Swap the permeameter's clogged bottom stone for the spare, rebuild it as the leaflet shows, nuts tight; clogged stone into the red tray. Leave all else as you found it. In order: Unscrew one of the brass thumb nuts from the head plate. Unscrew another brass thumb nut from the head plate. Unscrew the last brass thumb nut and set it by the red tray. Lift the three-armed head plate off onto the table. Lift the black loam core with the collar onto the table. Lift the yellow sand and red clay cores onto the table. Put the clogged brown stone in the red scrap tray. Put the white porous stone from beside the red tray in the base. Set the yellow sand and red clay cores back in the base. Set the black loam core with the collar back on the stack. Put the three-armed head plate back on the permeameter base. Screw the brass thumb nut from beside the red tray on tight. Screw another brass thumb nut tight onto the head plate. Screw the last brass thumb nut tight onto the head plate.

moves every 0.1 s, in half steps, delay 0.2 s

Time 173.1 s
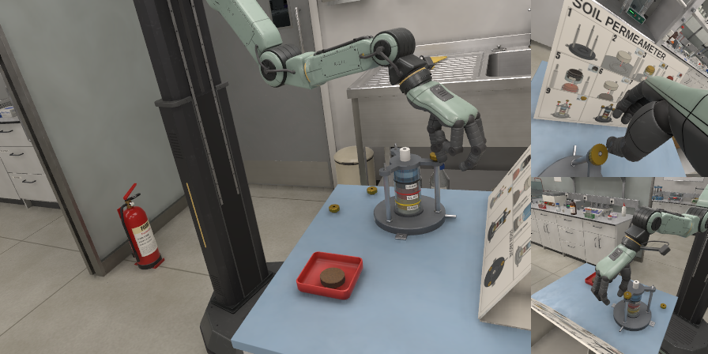C524 R579596455500600500559500419035t519531648i530586650m508586650r487549580e499550541

R522502540
R539500527t502499500
R545500510t505501500
R543500488t506505500
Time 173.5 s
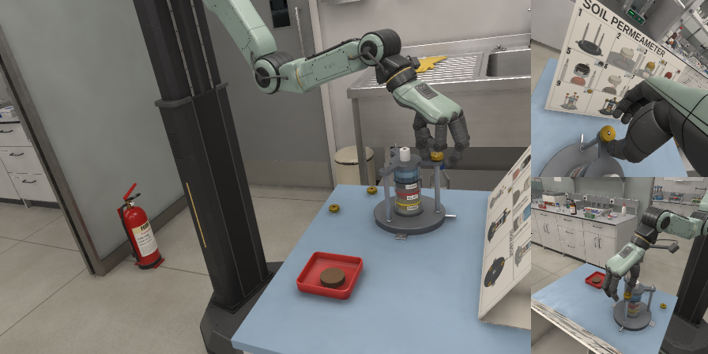C524 R580596464500600500559500419045t515522649i530586650m508586650r487549580e499553546

R533498468t505508499
R514498456t501510499
R492498452t498510498
R466498464t495505499
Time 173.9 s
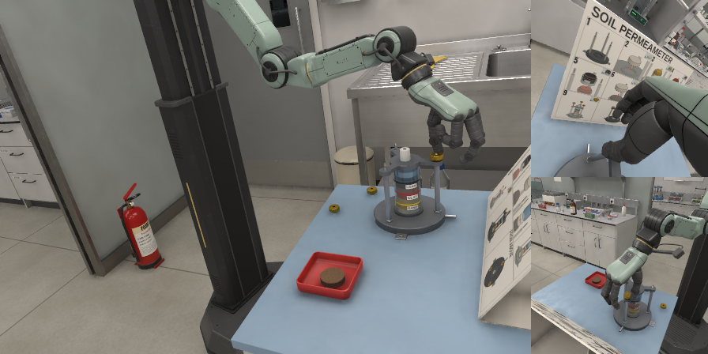C524 R587596461500600500559501419043t523524649i530586650m508586650r487549580e504548541

R450500486
R454500515t497497501
R470500536t499496501
R497500542
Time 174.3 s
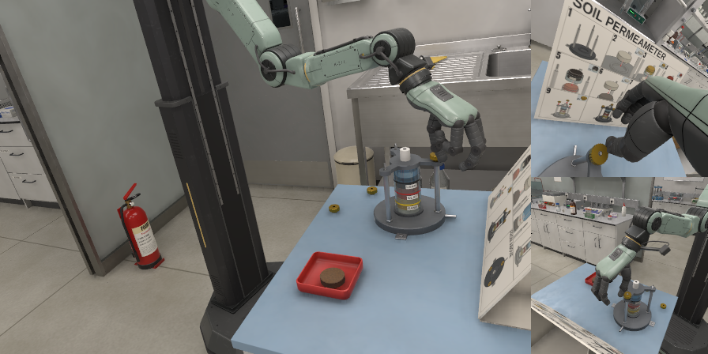C524 R579596455500600500559500419036t520530648i530586650m508586650r487549580e499550541

R522502540
R540500525t502499500
R546500508t504502500
R543498488t504505500
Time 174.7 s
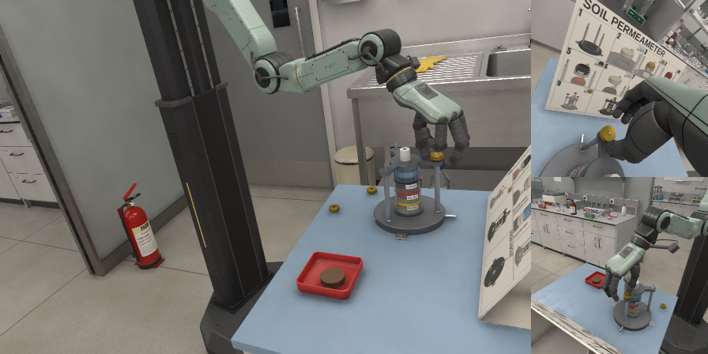C524 R579596463500600500559500419043t517523649i530586650m508586650r487549580e499553546

R533498469t504509499
R514498456t500511499
R492498452t497509499
R466498464
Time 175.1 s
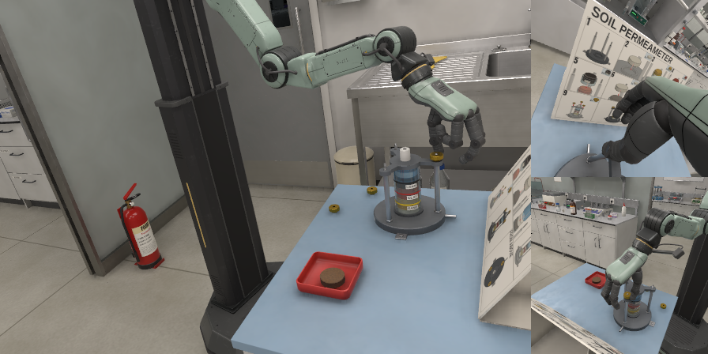C524 R587596461500600500559501419042t523524649i530586650m508586650r487549580e504548541

R451498484t496500500
R455498513
R470498536t499497500
R497502544t500497500
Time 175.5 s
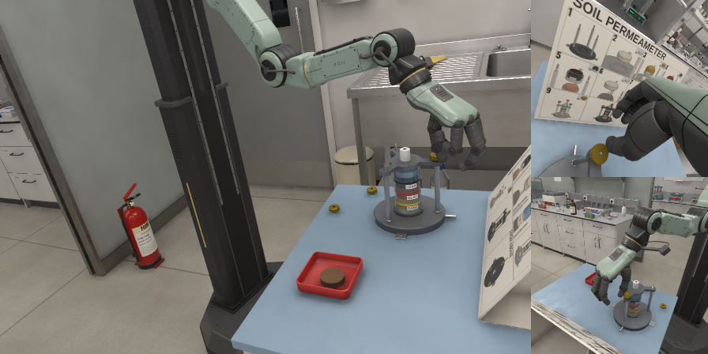C524 R579596455500600500559500419036t520530648i530586650m508586650r487549580e499550541

R521502542t500497500
R530500534t502498500
R524500526t503501500i500499500m500499500
R501502515t502507499i500497499m500498499
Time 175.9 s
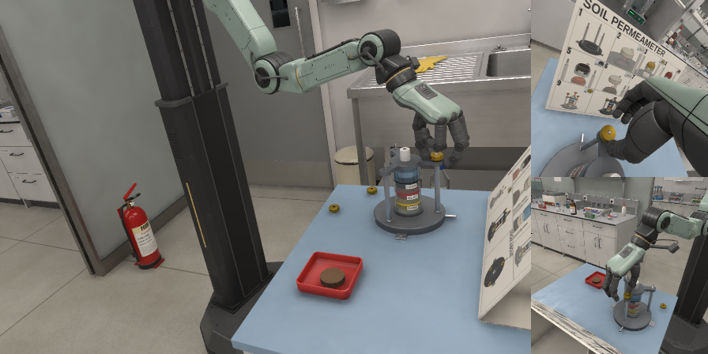C524 R578596464500600500559500419042t517524649i530586650m508586650r487549580e498553546

R477504504500496500500t501514498i500493499m500494499r500500497
R477502500500474500500t502521495i499490497m500491497r500500496
R490500498500450500500t500498500i500501500m500501500r500500501
R499500497500438500500t499491502m500504501
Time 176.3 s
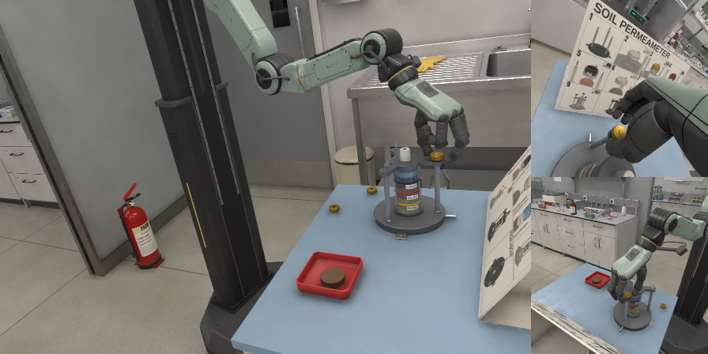C524 R578597467500600500562500421029t520534647i530581649m508582649r487549578e495555548

R501498496500454500500t498488503i501506502m500506503
Rt499494501m500502501
R502500501503496499500t500499500i500501500
R500500500t500503500i500498500m500498500
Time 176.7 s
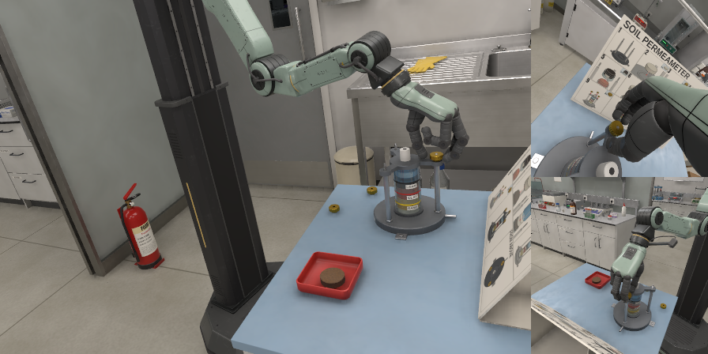C524 R577597466500600499586500448038t520528649i531584650m508585650r487548580e494553543

Rt500506500i500495500m500495500
Ri500495500
Rt500505500i500494500m500494500
Rt500504500i500494500m500495500
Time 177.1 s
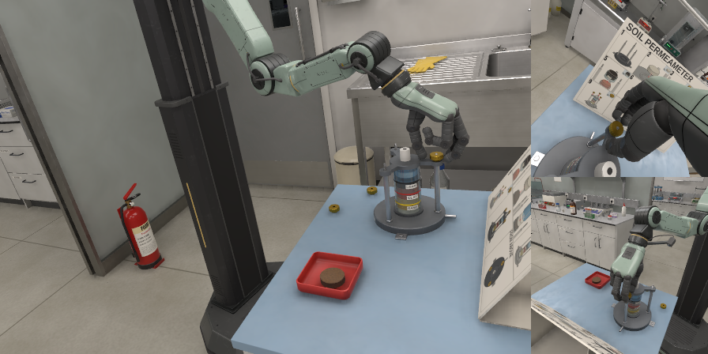C524 R577597466500600500586500449032t520531649i531582650m508582650r487549580e494553543

Rt500504500m500495500
Rt500507499i499496499m500496499r500500499
Rt502520494i498490497m500491496r500500496
R500500500500502500500t502522492i498489496m499491495
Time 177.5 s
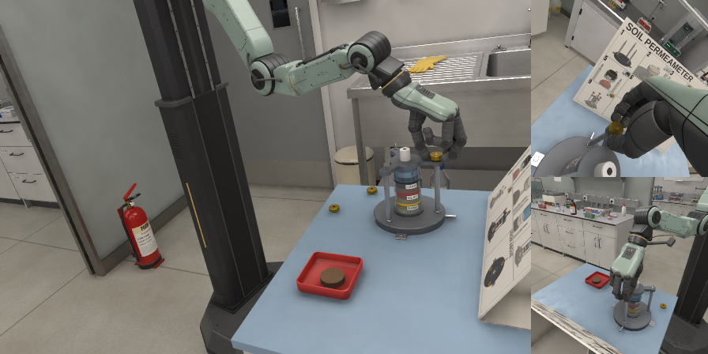C524 R577597466500600500586500449022t520535649i531576651m508576650r487549580e494553543

R500500500500520500500t502519494i499490497m499491497r500500496
R502500501500544500500t501515496m500493498r500500497
R502498501499560502500i499491498r500500497
R501500503499564502500t503516496r500500497
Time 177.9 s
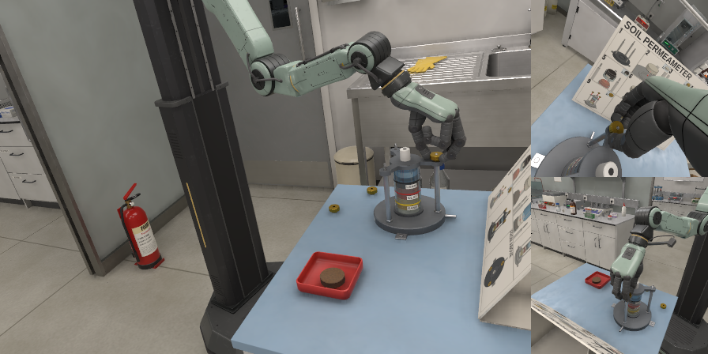C524 R577597466500600501580500440018t519537648i531575650m507575649r487549576e495554545

R499500502498564499500t504515496i498493498r500501497
R499500502498564499500t505512497i499495498m499494498r500501497
R499500502499564502500t505509498i499497499m499496498r500501497
R500500500501566503500t505507499i499497499r500501497
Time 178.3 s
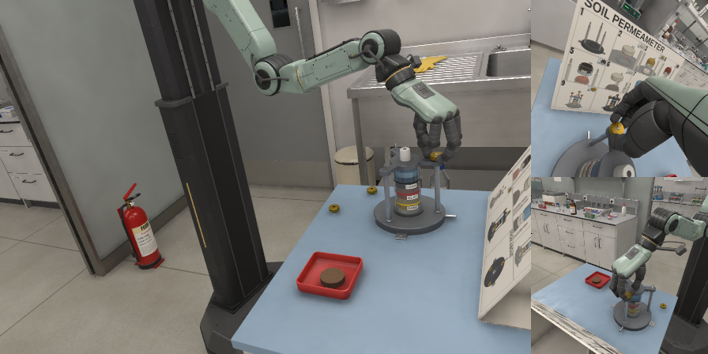C524 R577597466501600500537500407019t517537648i531574650m508575650r487549571e498555550

R502500501501570503500t505505499i499498499m500497499r500501498
R502500501499572502500t506505499r500501500
R502500501499570502500t504505499r500500502
R502500501499572502500t503507498i499496499
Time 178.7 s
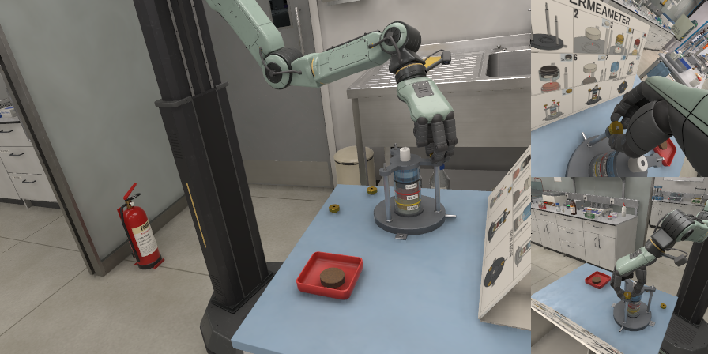C524 R577597466501600501493501400020t519536649i531575650m508575650r486550569e508549548

R502500501501568503500t503511497i499495499m500494498r500501500
R499500502501554503500t502512497i499494499m500493497r500501498
R499498502502540501500t502514496i499493498m500492496
R500498500502534501500t503513497m499492497r500500498
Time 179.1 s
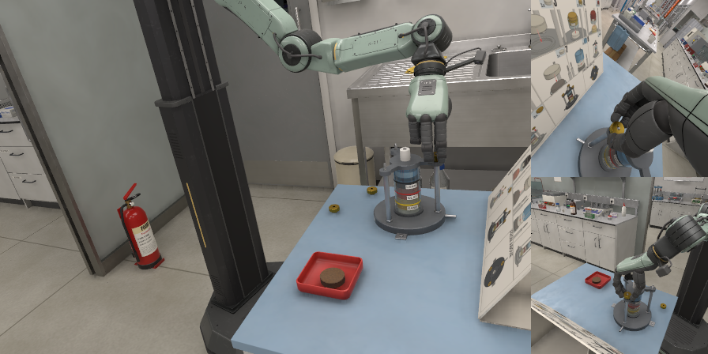C524 R578597466500600500441500419019t520537648i531574650m508576650r486551569e521537543

R500498500500532500500t504512497i498494498
R499498502500534500500m499493497
R499498502502532501500t505511497i499496499
R499500502502520501500t506510498i499496499m500493498
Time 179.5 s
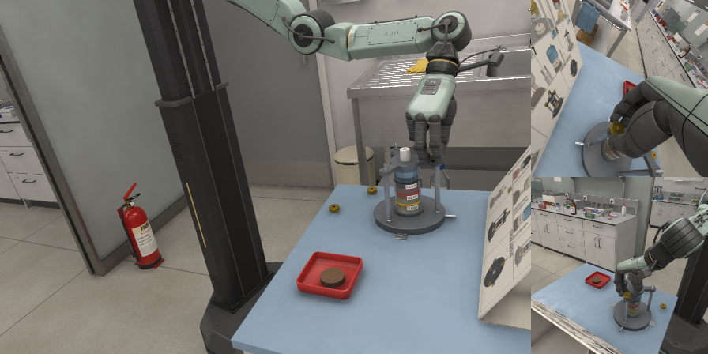C524 R578597466501600500423500436019t517537648i531574650m508577650r486551568e528526538

R499498502t506511498m500493498
hold
hold
Rt504507498i499496499m500496498
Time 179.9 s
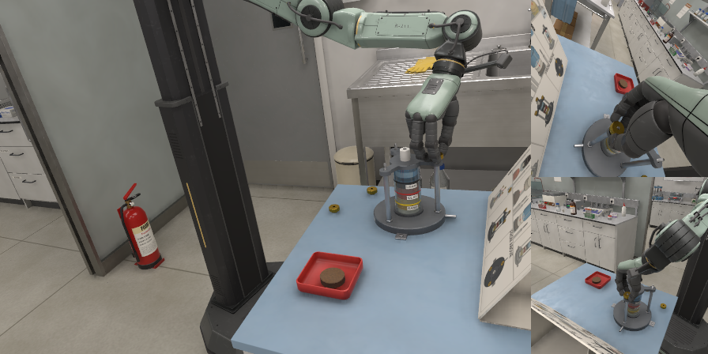C524 R578597466500600500418500443019t519537649i531574650m508576650r486551568e531520535

R499500502500498500500t501502500i500499500m500499500
R499500502500500500500t500499500i500501500m500501500
hold
Rt500499500i500501500m500501500
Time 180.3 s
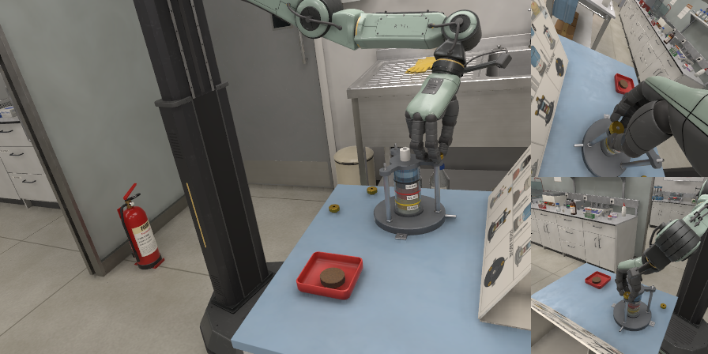C524 R578597466500600500418500443021t519536649i532575650m508577650r486551568e531521535

R500496500500498500500m500501500
R500478500t500497500i500503500m500503500
R500462500500498500500t500494499i499507499m500506499r500499503
R495462502500490500500i499508499r500498507
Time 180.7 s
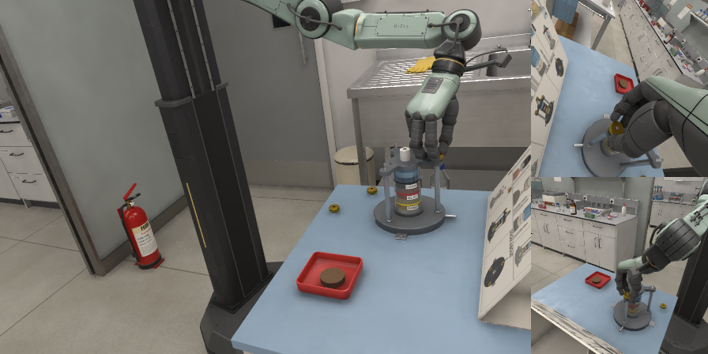C524 R578594467500600500418500442026t519534649i532578650m508579650r486551568e530522536

R490470505500480500500t501496500i499505500m500504500r500497508
R485476507500474500500r500498508
R477482511500472500500r500499505
R469490514499470502500i500499500r500500504
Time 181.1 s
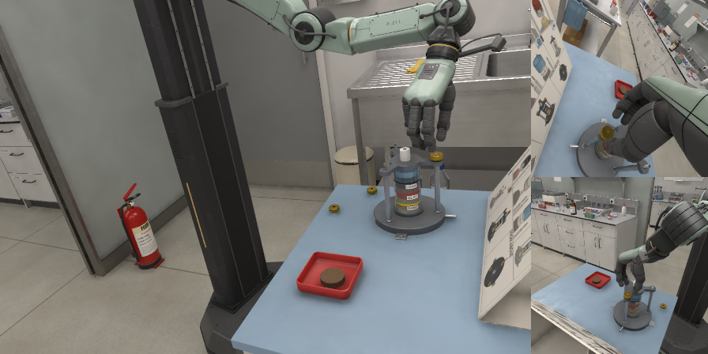C524 R575587468501600500428501430037t519528649i531584650m508584650r487548577e524532540

R464496517499468502500
R460500517500466500500
R459504519500464500500
R459508519500464500500
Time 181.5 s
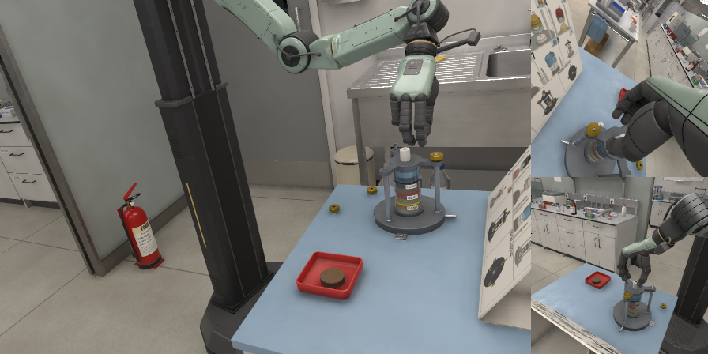C524 R567586471500600500448500415036t519528649i531584650m508584650r487548580e513546547

R460512517500464500500
R460514517500464500500
R461514518500464500500
R461514518500464500500
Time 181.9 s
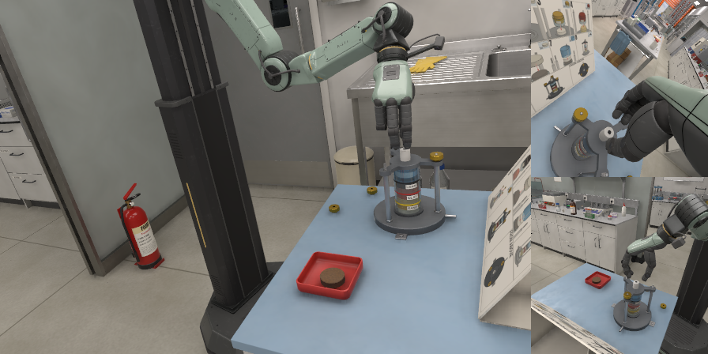C524 R560588475500600500470500405036t519528649i531584650m508584650r487548580e499556555

R461516518500466500500
R461518518500466500500
R461520518500464500500
R464520517500464500500
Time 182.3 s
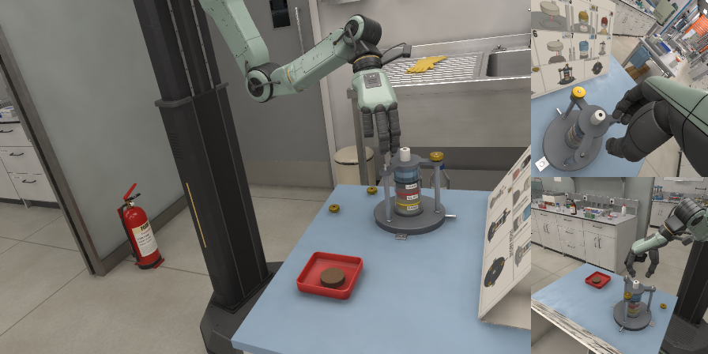C524 R551592479500600500497500400036t519528649i531584650m508584650r487548580e486563562

R464520517500466500500
R464522517500466500500
R464524517500464500500
R466524517500464500500
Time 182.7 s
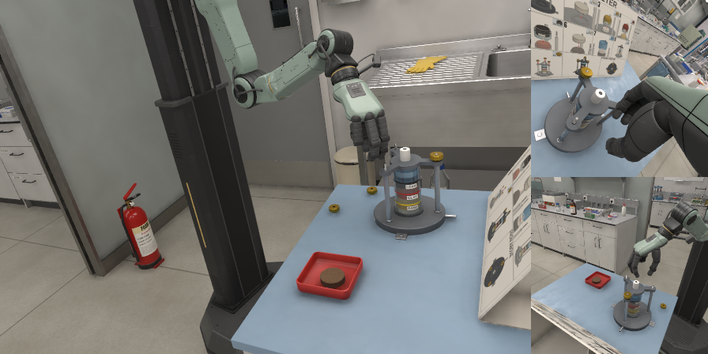C524 R542597483500600500528500404036t519528649i531584650m508584650r487548580e475566569

R467524515500464500500
R467524515500464500500
R467526514501466498500
R467528514501466498500
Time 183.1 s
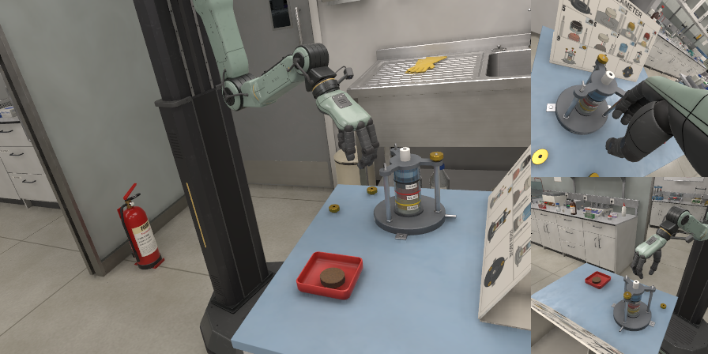C524 R536601486499600500550500414036t519528649i531584650m508584650r487548580e467568576

R469530514500464500500
R471530515500464500500
R471532515500464500500
R472532511500464500500
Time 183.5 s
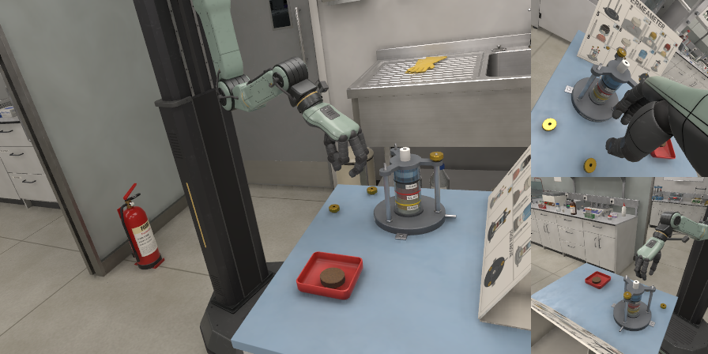C524 R528609490500600500574500433036t519528649i531584650m508584650r487548580e462568580

R475534510502464501500
R477536511502466501500
R479540509500466500500
R482540508500464500500
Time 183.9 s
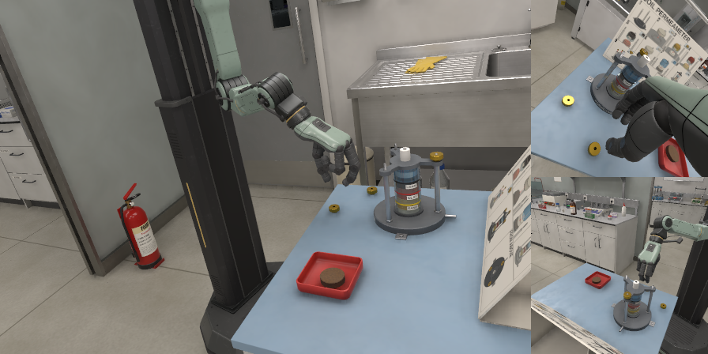C524 R523615492500600500588500452036t519528649i531584650m508584650r487548580e461569581

R487540506500464500500
R492540504499466502500
R497528503501476503500
R498510499
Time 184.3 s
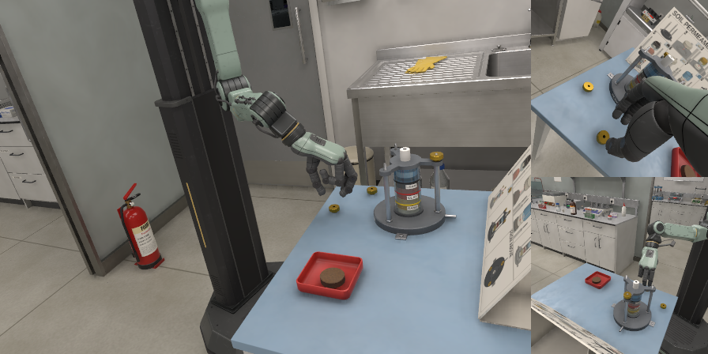C524 R521624494500600500598500478036t519528649i531584650m508584650r487548580e462568577

hold
R499500502
hold
hold
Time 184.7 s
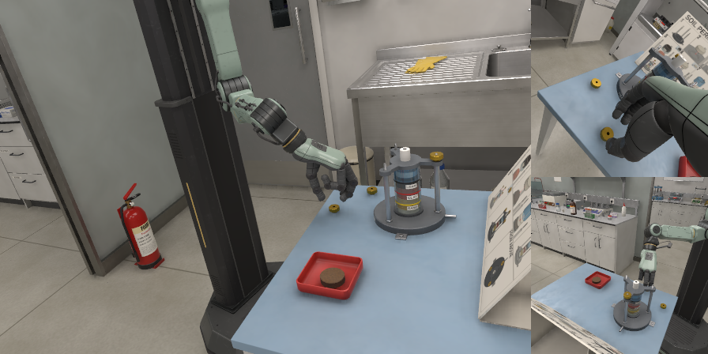C524 R520626493500600500598500482036t519528649i531584650m508584650r487548580e463568575

R500514500
R500526500
R499532502
R500530500
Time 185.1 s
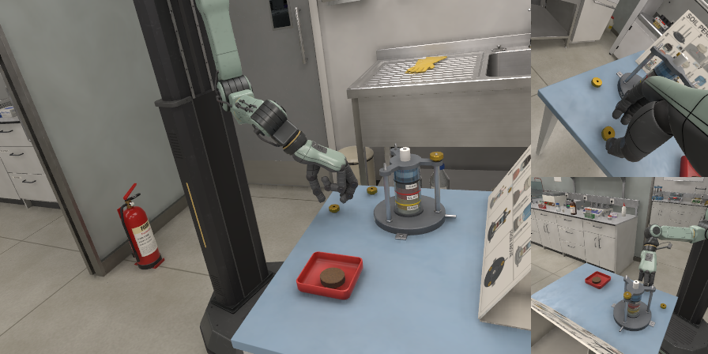C524 R520629494499600500598501482036t519528649i531584650m508584650r487548580e463568575

R498526499
R498518499
R499510502
hold
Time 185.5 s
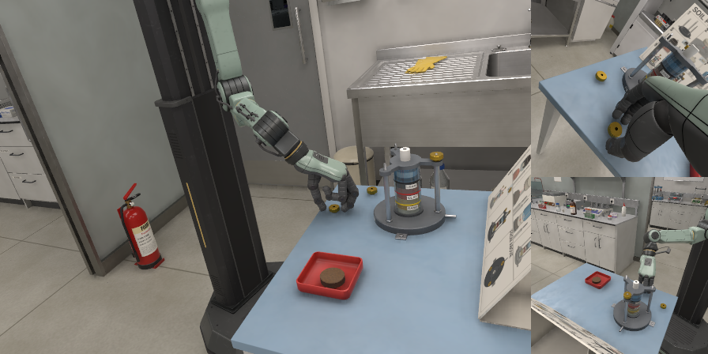C524 R520634494499600500598501482036t519528649i531584650m508584650r487548580e463568575

hold
R500500500t500502500i500498500m500498500
Rt500505500i500495500m500495500
Rt500505500m500495500
Rt500505500i500495500m500495500
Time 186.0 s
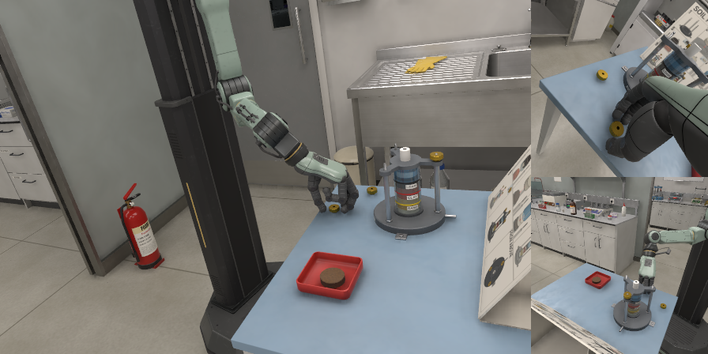C524 R520635494499600500598501482033t519530649i531582650m508582650r487548580e463568575

Rt500501500i500499500m500499500
Rt502521494i499490497m500490496r500500498
Rt504539484i497480493m499481491r500500496
Rt505542480i497478492m499479490
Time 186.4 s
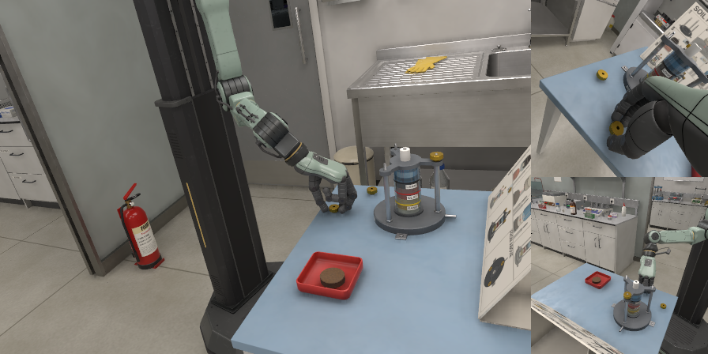C524 R520634494499600500598501482025t520534649i531578650m508578650r487548580e463568575

Rt503533486i497482494m499483493r500500496
Rt502526490i498485495m500486495r500500497
Rt501520493i498488496m500489496r500500497
Rt501516495i499490497m500491497r500501497
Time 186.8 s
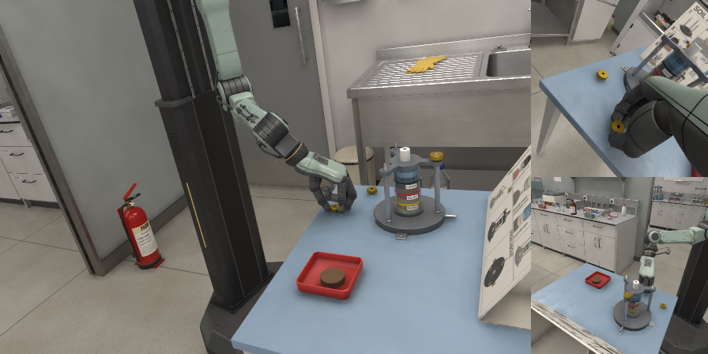C524 R520635494499600500598501482017t520540647i531576649m507576649r487548575e463568575

Rt500511497i498493498m500494498r500501497
R500496500t500506499i499495499m500496499r500501497
R503480497500496500500t500505499i499496499m500497499r500501497
R507462492500490500500r500501497
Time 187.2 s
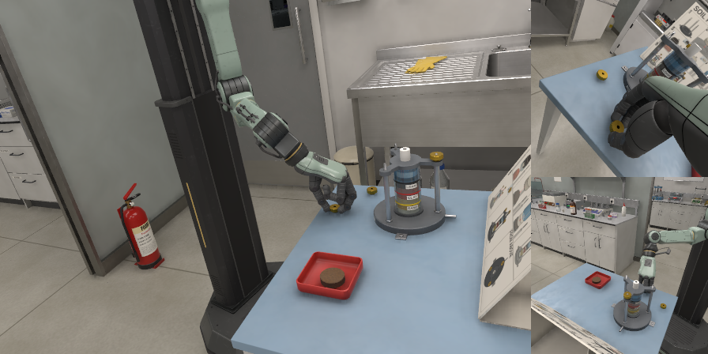C524 R520634494499600500598501482019t520538648i531576649m508576649r487549571e463568575

R520446482500480500500r500501498
R531434469500472500500t500506498i499497499r500502499
R539428459501468498500
R542428456503466499500
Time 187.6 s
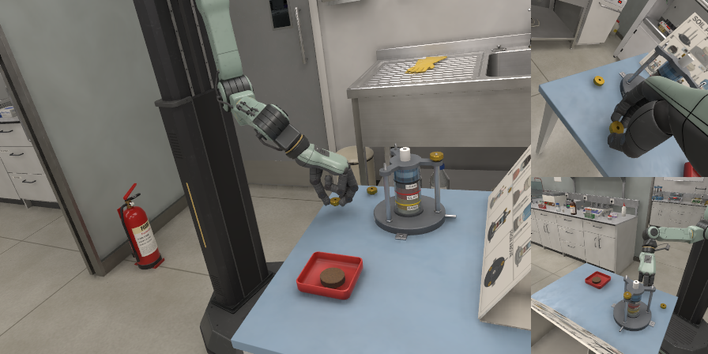C524 R523625491500600499600500493020t520537648i531576650m508576650r487551568e466567567

R544428455502464501500t500509498i499495499m500496499
R544430455500464500500t501514496i499493498m500493497
R544432455500464500500t501516495i499492498
R544432455502466501500i499491498m500492497
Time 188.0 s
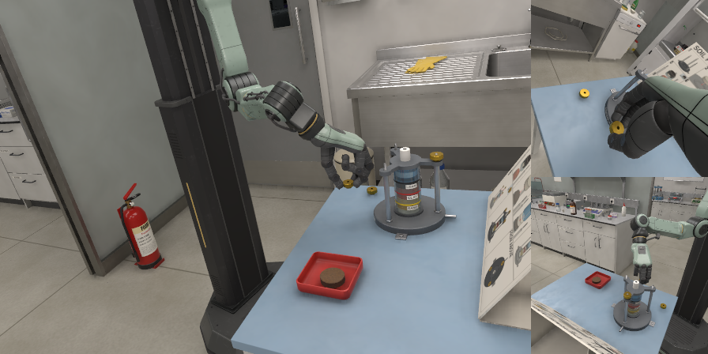C524 R533608480500600500597500522019t520537648i530576650m508576650r487552568e474561548

R544436455502468501500t501514496i499492498
R543440454500468500500
R540450461500472500500t501512497m500493498
R533464468500478500500t501511497i499493498m500494498
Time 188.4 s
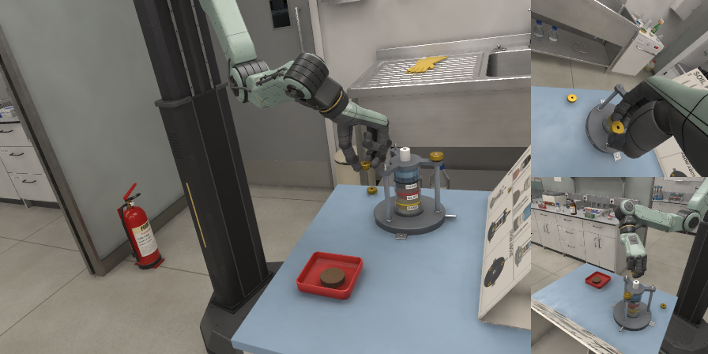C524 R542595471500600500590500544018t520538648i531575650m508576649r487552568e484549529

R521484478501486498500t500510497i499494498m500495498
R513500488501492498500t500508498i499496499m500496498
R506506496498496499500t500507499
Rt501507499i499497499m500497499
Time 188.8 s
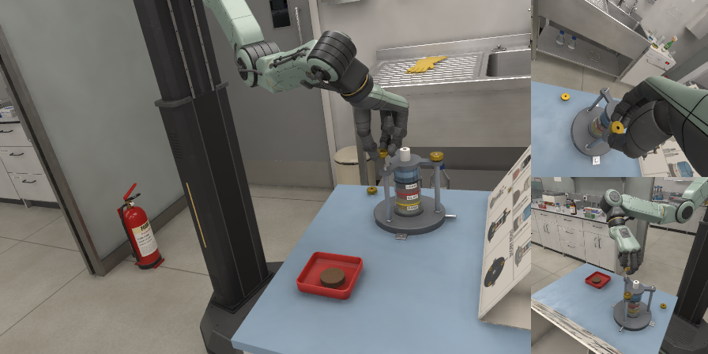C524 R548589465500600501582500557019t520537648i531575650m508575650r487552568e490540520

R500500500
Rt501506498m500498499
Rt500503499i500498500m500499500r500499501
R498506499r500499502
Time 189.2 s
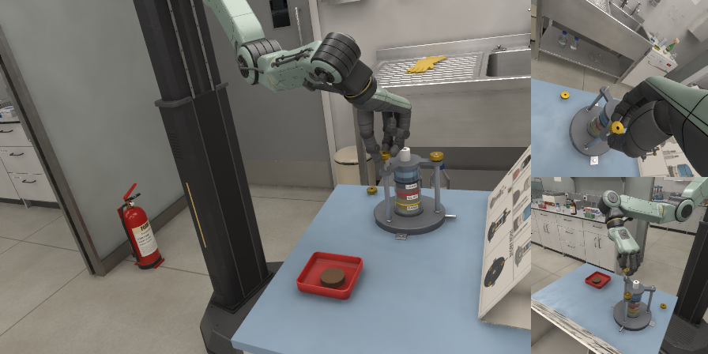C524 R549590465500600500582500558020t520537649i531576650m508576650r487552568e490540520

R500512500t500504499m500498499r500498503
R500514500t500506499i499497499m499497499r500499501
R500512500t500505499
R500510500m500498499
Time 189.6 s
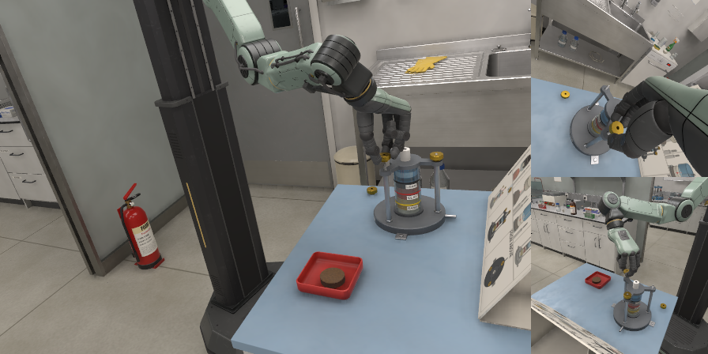C524 R549592464500600500582500558020t520536648i531576650m508576650r487550570e490540520

R500510500t500504499
Ri500498499r500500501
hold
Rt501506498i500497499
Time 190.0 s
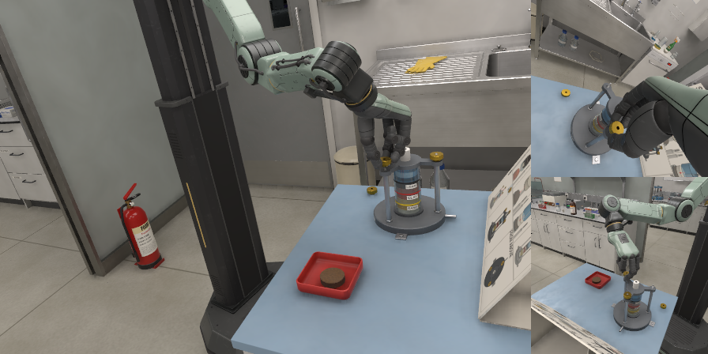C524 R549594464500600500582500558020t520536649i531576650m508576649r487550570e490540520

Rt501508498i499496499m500496499r500501499
R500502500t501510498i499495499m500495499r500501498
R500508500t501513497i499493498m499494498
R500512500500506500500r500501498
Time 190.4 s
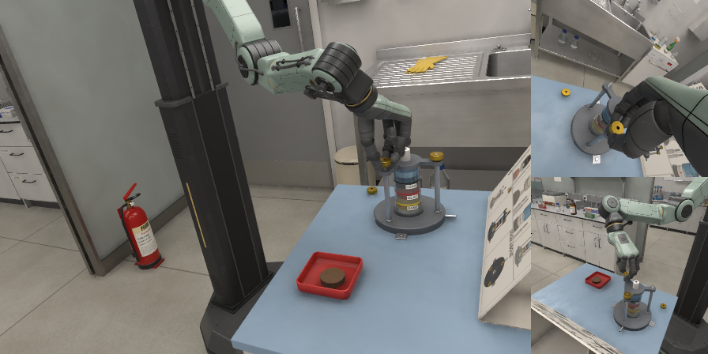C524 R549594464500600500582500558020t520537648i531576650m508576650r487551570e490540520

R500510500500532500500t501510497i499494498m500495498
R500504500500560500500t500507498i499496499m500497499
R499502502500574500500t500505499i499497500m500498500
R500502500500578500500t500505499
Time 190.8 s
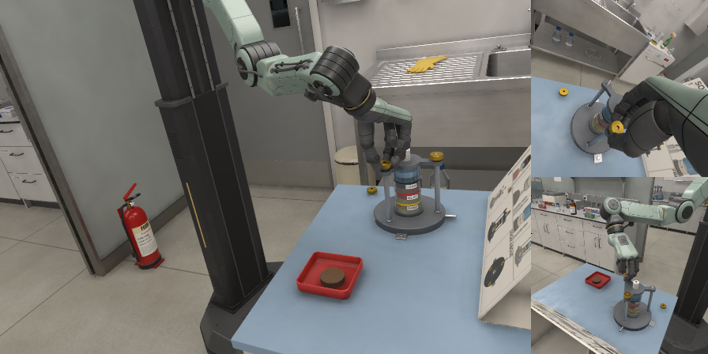C524 R548596464500600500593500537019t520537648i531575649m508575649r486552568e487546526

R500504500500580500500m500498499
R500504500498578499500t501504499i499498499r500499501
R499502502498574499500t500503499m500499499r500499503
R499502502498572499500t500502499r500498504
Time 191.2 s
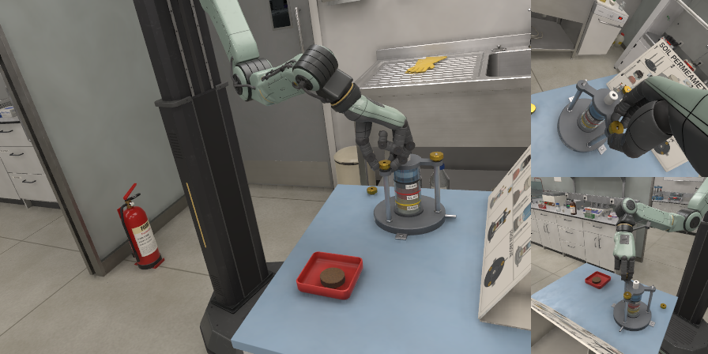C524 R548596465500600501599500486020t520536649i531575650m508575650r486552568e481556541

R502502501498570499500r500499504
R500502500500568500500t501507498i500496499m500497499r500499502
R500502500500566500500t502512497i499494498m500495498r500500499
R500502500497552501500t501507499i500497499m500497499r500500499
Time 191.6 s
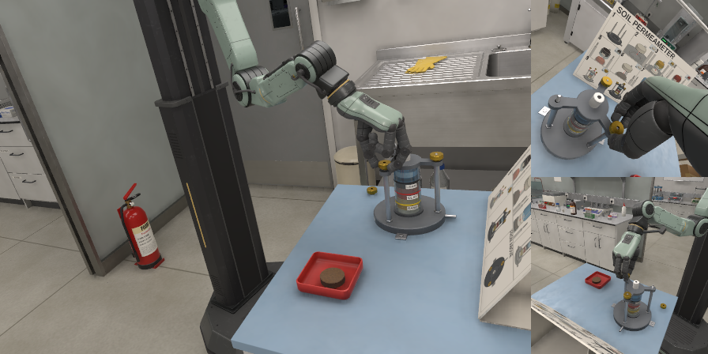C524 R549596465500600500578500437021t519536648i531576650m508576649r487550572e480561552

R500500500497526501500t500499500i499500500m500501500
Rt500498500i500501500
Rt500498500i500501500m500501500
Ri500501500m500501500
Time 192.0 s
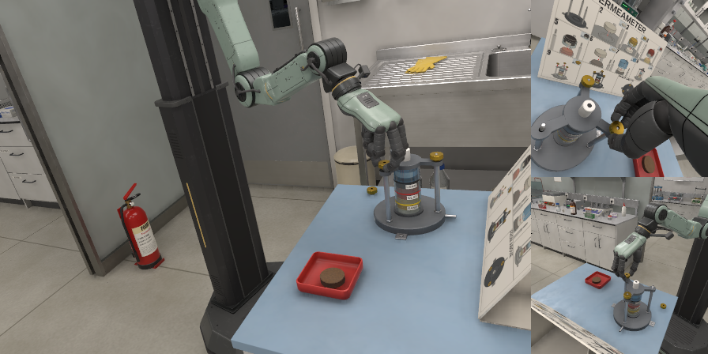C524 R549596465500600500555500417021t519535648i531576650m508576649r487550571e480562555

Rt500498500i500502500m500502500
Rt500495500i500505500m500505500
Rt500493500i500509500m500508500r500499504
Ri500507500r500499506
